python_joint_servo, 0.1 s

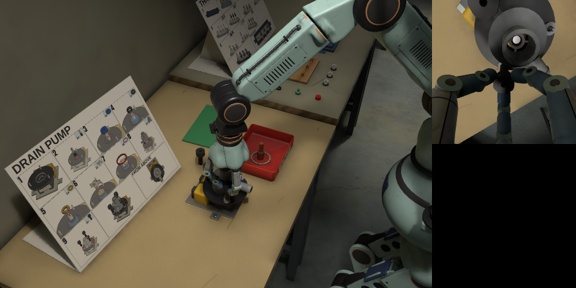R joints -45 33 93 -8 49 -158, 370 375 114, 0 -1 -100, -89 -45 0, 21, tips 0 -19 146, 16 9 146, -16 9 146. Torso joints 272. Base. Camera -73 1094 976, 42 -63 -65, -83 -56 1
arm.servo_j([-0.777, 0.572, 1.624, -0.138, 0.852, -2.750])
arm.gripper.move(0.021)
arm.move_thumb(0.000, -0.019, 0.146)
arm.move_index(0.016, 0.009, 0.146)
arm.move_middle(-0.016, 0.009, 0.146)
torso.move(0.272)
base.move(0.000, 0.000, 0.000)

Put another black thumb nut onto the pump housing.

arm.servo_j([-0.776, 0.579, 1.625, -0.138, 0.845, -2.750])
arm.gripper.move(0.006)
arm.move_thumb(0.000, -0.007, 0.140)
arm.move_index(0.002, 0.002, 0.138)
arm.move_middle(-0.002, -0.001, 0.138)
